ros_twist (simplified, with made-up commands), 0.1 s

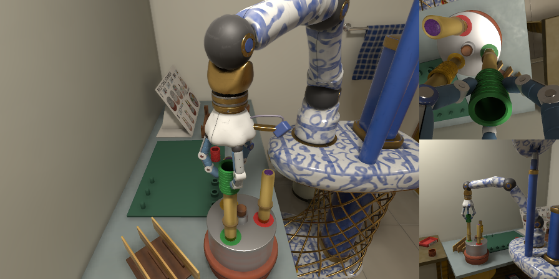R 386 411 371, 0 0 -100, 69 72 0, 35, tips 0 -24 145, 22 13 146, -23 14 146. Camera 396 782 692, 6 -84 -54, -100 -4 -5

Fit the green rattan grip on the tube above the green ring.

twist: {linear: {x: -0.004, y: 0.002, z: -0.051}, angular: {x: 0.00, y: 0.00, z: 0.00}}
gripper: {position: 0.020}
thumb: {thumb_x: 0.000, thumb_y: 0.000, thumb_z: 0.000}
index: {index_x: 0.000, index_y: 0.000, index_z: 0.000}
middle: {middle_x: 0.000, middle_y: 0.000, middle_z: 0.000}
